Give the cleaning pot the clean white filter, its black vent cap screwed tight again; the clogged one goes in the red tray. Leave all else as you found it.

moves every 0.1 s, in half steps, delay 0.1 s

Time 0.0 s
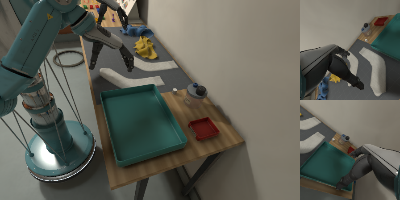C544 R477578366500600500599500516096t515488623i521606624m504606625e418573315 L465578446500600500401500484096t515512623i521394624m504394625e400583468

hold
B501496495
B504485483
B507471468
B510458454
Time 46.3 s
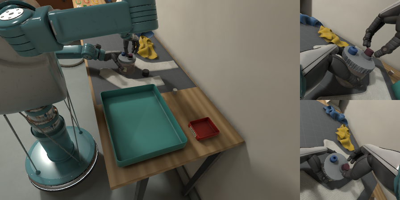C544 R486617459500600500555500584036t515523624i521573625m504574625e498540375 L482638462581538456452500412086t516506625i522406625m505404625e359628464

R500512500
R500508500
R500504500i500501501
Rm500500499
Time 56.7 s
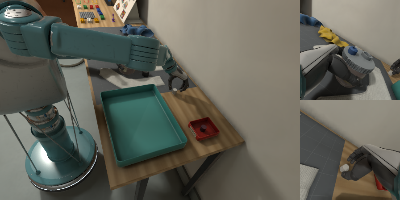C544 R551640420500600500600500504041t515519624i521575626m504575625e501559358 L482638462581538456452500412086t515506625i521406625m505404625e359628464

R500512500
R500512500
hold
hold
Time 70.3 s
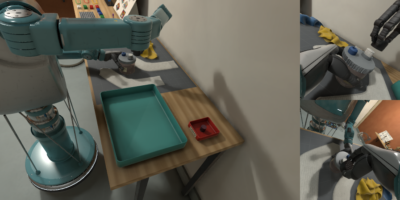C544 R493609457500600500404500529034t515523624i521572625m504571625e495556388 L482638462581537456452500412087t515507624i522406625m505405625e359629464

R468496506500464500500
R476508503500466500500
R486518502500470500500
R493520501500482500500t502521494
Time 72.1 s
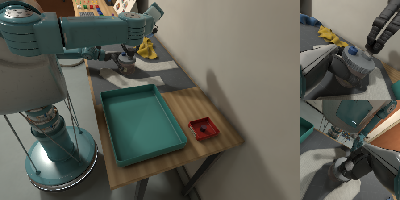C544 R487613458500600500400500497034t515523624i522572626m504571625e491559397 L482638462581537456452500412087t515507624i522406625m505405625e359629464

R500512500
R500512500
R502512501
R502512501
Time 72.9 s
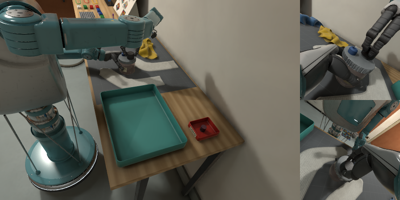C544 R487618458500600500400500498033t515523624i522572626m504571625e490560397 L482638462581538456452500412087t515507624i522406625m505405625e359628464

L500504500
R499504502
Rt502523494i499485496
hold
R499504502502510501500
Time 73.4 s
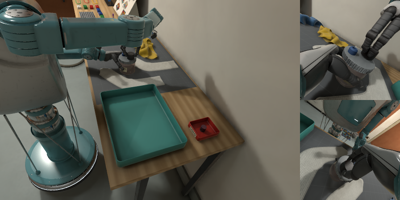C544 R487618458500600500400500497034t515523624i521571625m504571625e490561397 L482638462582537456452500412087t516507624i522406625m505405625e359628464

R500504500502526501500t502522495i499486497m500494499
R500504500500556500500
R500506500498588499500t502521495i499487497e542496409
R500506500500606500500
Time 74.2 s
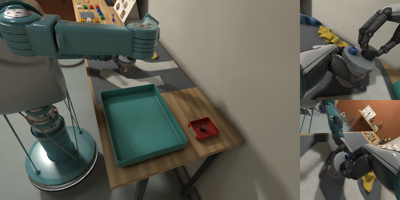C544 R487618458501600500446501584034t515523624i521571625m504571625e500553369 L482638462582537456452500412086t516507624i522406625m505405625e359628464

R502506501500572500500e497432492
R500506500502566501500e496450500
R501506498501562503500e498484499
R501506498499564502500
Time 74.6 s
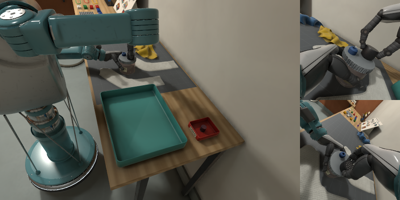C544 R487618458500600500498500600034t515523624i521571625m504571625e500544368 L482638462582537456452500412086t516507624i522406625m505405625e359629464

R500506500498574499500
R502506501501582498500
R502506501500592500500
R502506501500602500500e488518563
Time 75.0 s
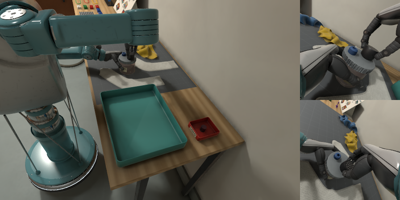C544 R487618458500600500545500589034t514523624i521571625m504571625e500547372 L482638462582537456452500412086t516507624i522406625m505405625e359629464

R502506501500610500500
R503504499501612498500e471514588
R503504499500612500500
R503506499498612499500
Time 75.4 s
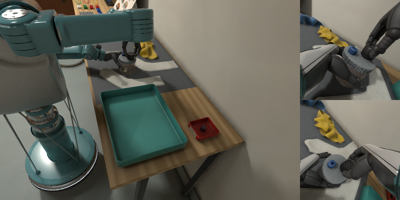C544 R487618459499600501597500523034t514523624i521571625m504571625e495550389 L482638462582538456452500412087t516507624i522406625m505405625e359628464

R503504499498612499500e457530581
R501506498498610499500e453516575
R501506498498610499500e450496569
R501504498500612500500e451502561
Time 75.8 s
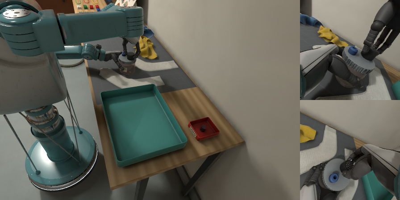C544 R487618459500600500590500455034t514523624i521571625m504571625e485553405 L482638462581538456452500412087t516507624i522406625m505405626e359628464

R500504500500598500500
R500504500500576500500
R498504499500546500500
R498504499500520500500
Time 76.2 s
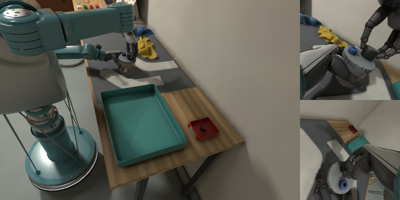C544 R487618459500600501546500411034t514523624i521571625m504571625e479556412 L482638462581537456452500412087t516507624i522406625m505405625e359628464

R498504499500506500500
hold
hold
Rt501514497i500491498m500496499
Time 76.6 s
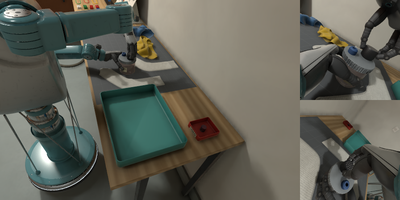C544 R487618458501600501542500409034t514522624i521572625m504571625e479557412 L482638462581537456452500412087t516507624i522406625m505405625e359628464

R500502500t500504500i500497500m500499500
R500502500499500502500t500499500i500501500m500501500
R500502500499494502500t500499500i500501500m500502500
R499502502500456500500t500499500i500502500m500502500e514484489
R499502502500414500500t500498500i500502500m500503500e529460470
R500500500500394500500t500494500i500506500m500506500
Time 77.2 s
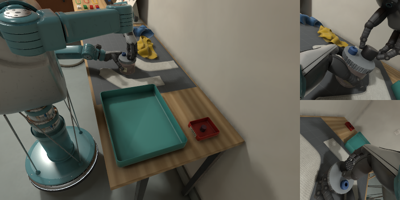C544 R487618459500600500560500420039t514520625i521574626m503573625e482553409 L482638462582537456452500412087t516507624i522406625m505405625e359628464

R500500500500392500500
R500500500500390500500i500503500
R500500500500390500500m501501500
R498500499499390502500t501500500
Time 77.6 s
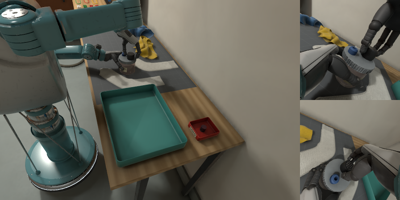C544 R487618459500600500599500487049t514515625i521579626m503579625e490546397 L482638462581537456452500412087t516507624i522406625m505405626e359628464

R498500499499392502500t501500500e539480419
R500500500500392500500
R500500500500390500500e529482412
R500500500499390502500
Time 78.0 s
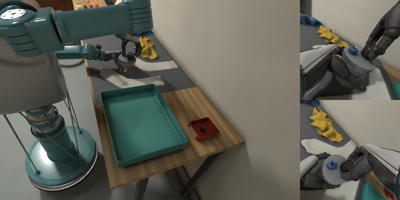C544 R487619459501600500578500562049t515515624i521579626m504579625e498543379 L482638462581537456452500412087t516507624i522406625m505405626e359628464

R498500499499394502500e512478437
R502500501501414503500
R502500501501434503500
R502502501501446503500
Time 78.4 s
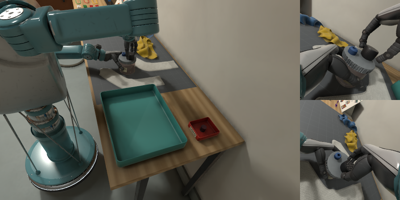C544 R486618458500600499516501599049t515515624i521579626m504579625e499539371 L482638462581537456452500412087t516507624i522406625m505405626e359628464

R504500502500448500500
R504500502501448498500e508532488
R501500503501446498500e514572480
R501502498500442500500e513586484
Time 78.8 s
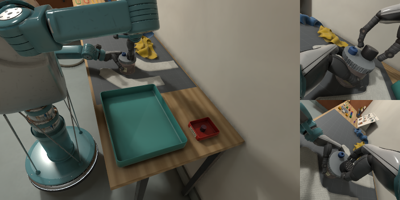C544 R487618459500600500483500599049t515515624i521579626m504579625e500545369 L482638462582537456452500412087t516507624i522406625m505405626e359628464

R501500498500440500500e504582500
R501500498500422500500e495584522
R501500498500402500500
R500502500500392500500
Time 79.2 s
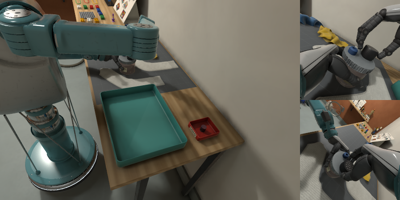C544 R487618458500600500430500571049t515515624i521579626m504579625e499561373 L482638462581538456452500412087t516507624i522406625m505405626e359628464

R499500502500388500500
R502500501500388500500
R502500501498390499500e441486620 Lt498467502m500514498
R502500501499408497500
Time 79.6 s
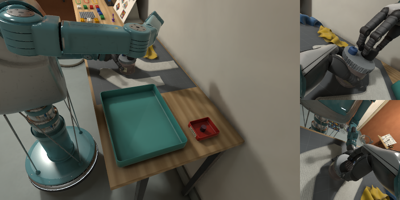C544 R487619458498600500400498500049t515515624i521579626m504579625e491563396 L482638462582537456452500412086t516507624i522406625m505405625e359628464

R502496501500432496500
R503498499499462497500
R503498499499486497500
R502500501
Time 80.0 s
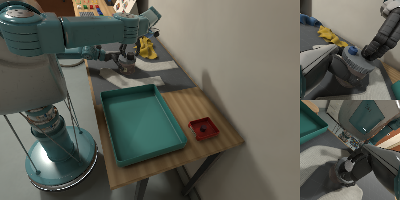C544 R487618458499600500405499468049t515515624i521579626m504579625e484562405 L482638462581537456452500412085t516506624i522406625m505405625e359629464

hold
hold
hold
R503502499500502500500t500502500i500497500m500498500
R503502499500504500500t500508500i500491500m500492500
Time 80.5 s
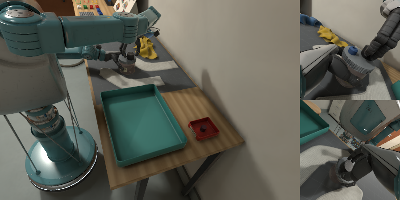C544 R487618458500600500405500469048t515515624i521578626m504579625e484561405 L482638462581537456452500412085t516506624i522406625m505405625e359629464

R501502498500506500500t500512500i500487500m500488500
R500502500500514500500t500512500i500494500m500489500
R502502501500548500500t500500499m500499500e533498452
R502502501500586500500t501507498i499494498m500499498
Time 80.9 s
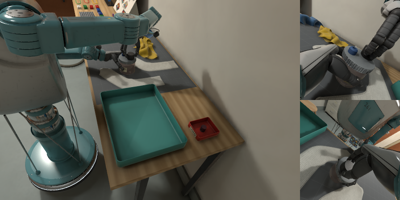C544 R487618458500600500400500492036t515521625i522572626m504572626e488562401 L482638462581537456452500412085t516506624i522406625m505405625e359629464

R502502501500606500500t501515496i499488497m500496497
R502502501500610500500t502520495i499485496m500493497e552496385
R502502501500610500500m500493498
R502500501502610501500
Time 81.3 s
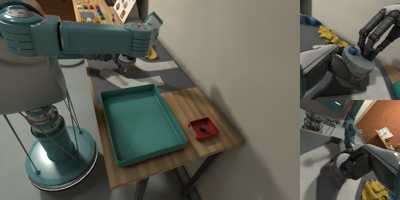C544 R487619458501600499424501565034t515523624i522571626m504571625e498561378 L482638462582537456452500412085t516506624i522406625m505405625e359629464

R502500501502598501500e517462426
R502500501503586499500e509442455
R504500502501578498500 Lt497467502i499528499m500515499
R502500501502572501500
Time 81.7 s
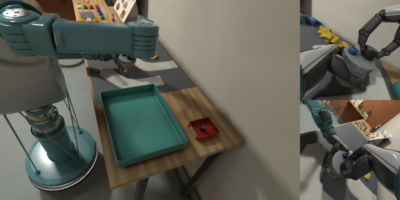C544 R487619458501600499469501595034t516522624i522571626m504571625e501551368 L482638462582537456452500412085t516506625i522406625m505405625e359628464

R503502499502568501500e500474491
R503502499500566500500
R502500501500574500500
R504500502500582500500
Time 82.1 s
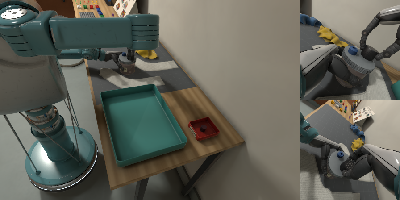C544 R487619458500600499518501598033t516523624i522571626m504571625e501548367 L482638462581537456452500412085t516506624i522406625m505405625e359628464

R504500502500592500500
R504500502501600498500
R504500502501608498500e482514576
R504500502500610500500t500519495
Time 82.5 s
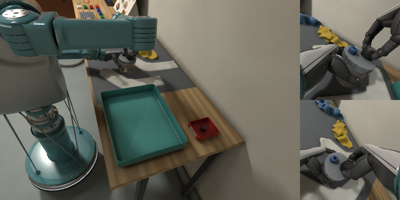C544 R487619458500600500578500563033t516522624i522570625m504571625e499552378 L482638462581537456452500412085t516506624i522406625m505405625e359628464

R504500500500610500500e468514589
R503500499499610497500
R503500499499610497500
R503500499498610499500e453504575
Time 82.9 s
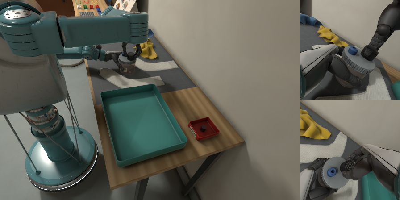C544 R487619459500600501599500489034t514522624i522570625m504571625e491557396 L482638462581537456452500412085t516506624i522406625m505405625e359629464

R502500496498610499500e449476573
R502500496498608499500e449472566
R501500498500600500500
R501500498501580498500
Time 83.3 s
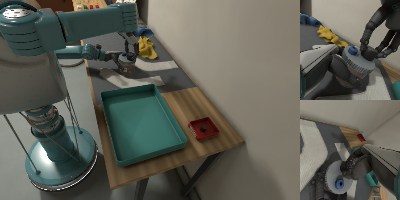C544 R488619458500600500557500418034t514522624i522570625m504571625e481554409 L482638462581537456452500412085t516506624i522406625m505405625e359628464

R501500498501554498500e483530520
R500500500500526500500
R500500500500508500500
hold
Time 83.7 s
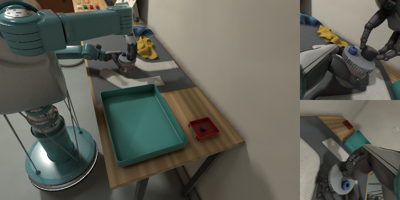C544 R488619458500600500541500409034t514522624i522570625m504571625e479558412 L482638462581537456452500412085t515506624i522406625m505405625e359628464

hold
Rt502512498i499492498m500496499
R502498501t500502500i500499500m500499500
Rt500499500i500501500m500501500
R500498500500494500500t500499500i500502500m500502500
R500498500500456500500t500499500i500502500m500502500e516478486
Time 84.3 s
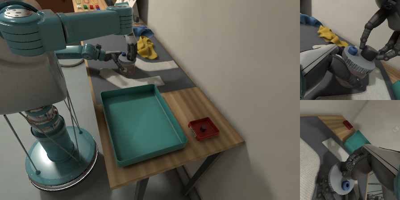C544 R488619458500600500542500409037t514520624i522571626m504572625e479558411 L482638462581537456452500412085t516506624i522406625m505405625e359628464

R502500501500414500500t500498500i500502500m500503500
R500500500500394500500t500494500i500507500m500505500
R500500500500390500500t500494500m500505500e540460448
R499500502499390502500t501496500
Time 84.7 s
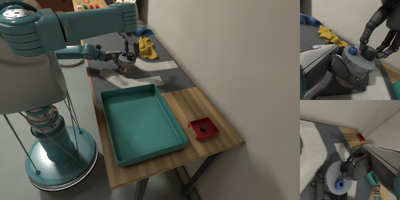C544 R488619458500600501586500449045t514516624i522576626m504576625e487550403 L482638462581537456452500412085t516506624i522406625m505405625e359628464

R499500502499390502500t501500500
R498502499500392500500e539470428
R498500499500392500500
R498500499499390502500
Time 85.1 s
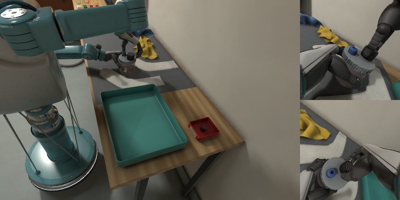C544 R488619458500600500596499527049t515515624i522579626m504579625e494544388 L482638462581537456452500412085t516506624i522406625m505405625e359628464

R500502500499390502500e530488410
R500500500500390500500
R498500499500394500500e511482443
R500502500501414503500
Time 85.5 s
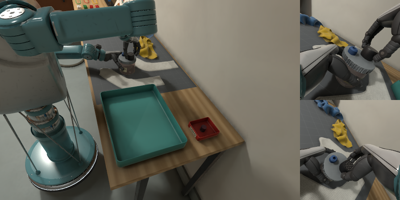C544 R487619458501600499548500588049t515515624i522579626m504579625e499541372 L482638462581537456452500412085t516506624i522406625m505405625e359628464

R504500502501436503500
R504498502501446503500
R502500501500448500500
R503500504501448498500e507530490
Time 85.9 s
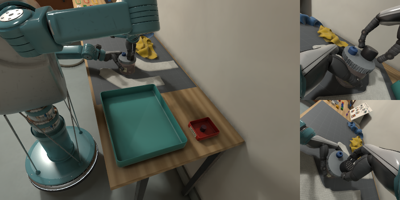C544 R487619458500600500502500600049t515515624i522579626m504579625e499538371 L482638462581537456452500412085t516506624i522406625m505405625e359629464

R501500503500444500500e514570482
R501502498499442502500e512586486
R501502498500440500500e504584500
R500502500500424500500e495584522
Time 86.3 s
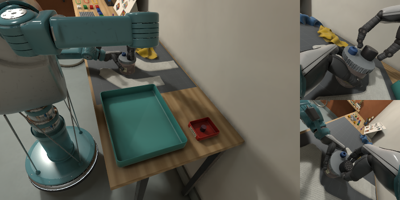C544 R487619458500600500458500591049t515515624i522579626m504579625e501553368 L482638462581537456452500412085t516506624i522406625m505405625e359628464

R501500498500402500500
R501502498500390500500
R500500500501388498500
R499500502501388498500
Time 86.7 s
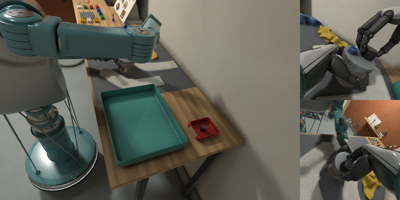C544 R487619458500600500408500538049t515515624i522579626m504579625e496563383 L482638462581537456452500412085t516506624i522406625m505405625e359628464

R501500503500392500500e442488619
R502500501498410499500
R504498502499432497500
R503498499500460496500
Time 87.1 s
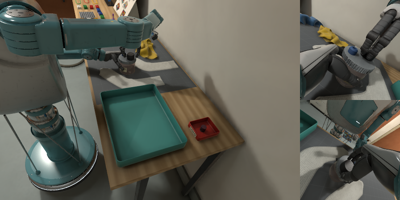C544 R487619458498600501402498480049t515515624i522579626m504579625e485562404 L482638462581537456452500412085t516506624i522406625m505405625e359629464

hold
hold
hold
R501502503498500499500
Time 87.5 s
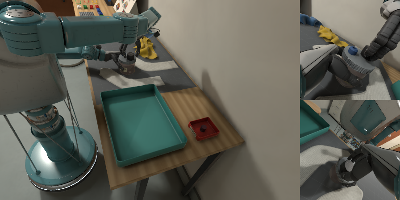C544 R487619458500600501405500468049t515515624i522579626m504579625e484562405 L482638462581537456452500412085t516506624i522406625m505405625e359629464

hold
hold
hold
hold
hold
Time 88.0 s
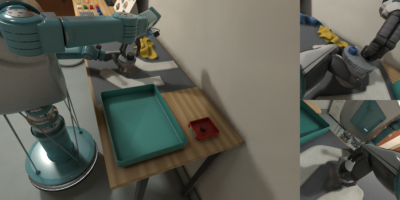C544 R487619458500600500405500468049t515515624i522579626m504579625e484562406 L482638462581537456452500412085t516506624i522406625m505405625e359629464

R503500499
hold
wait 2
R500500500500502500500t500505500i500495500m500495500
R498500499500504500500t500511500i500489500m500489500
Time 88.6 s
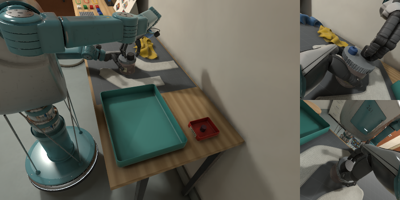C544 R488619458500600500405500469048t515516624i522578626m504578625e484562406 L482638462581537456452500412085t516506624i522406625m505405625e359629464

R500500500500506500500t500512500i500487500m500488500
R500502500500514500500t500502500i499498500m500500499
R502502501500548500500t501511497i499493498m500498498e534498450
R502502501500586500500t502525492i499485495m500494497
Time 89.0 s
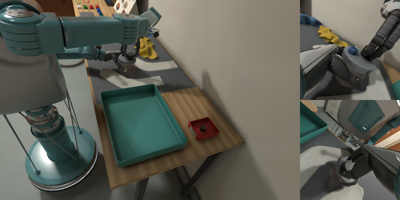C544 R487619458500600500401500484036t515522624i521572626m504573625e488562401 L482638462581537456452500412085t516506624i522406625m505405625e359628464

R500502500500606500500t503532489i499479493m501489497
R500500500502610501500t503529490e553496381
R500500500502610501500t503531488i498476492m501486496
R502500501502610501500
